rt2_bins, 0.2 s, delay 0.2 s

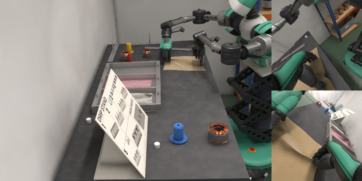R 555 -171 31, 1 1 -100, 28 96 1, 0, tips 15 40 124, 21 51 126, 3 49 125, -13 47 122, -28 48 109. L 364 -96 29, 0 -1 -100, 28 96 -1, 88, tips 14 5 125, 21 -99 126, 4 -98 126, -12 -98 122, -28 -99 105. Base. Camera 994 1748 845, -9 -88 -46, -99 14 -7

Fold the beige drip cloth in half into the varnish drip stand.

0 128 128 128 128 128 128 255 128 128 128 128 128 128 128 128 128 128 128 128 128 128 128 128 128 126 128 128 128 19 128 128 128 128 128 128 128 128 128 128 128 128 128 128 128 128 128 128
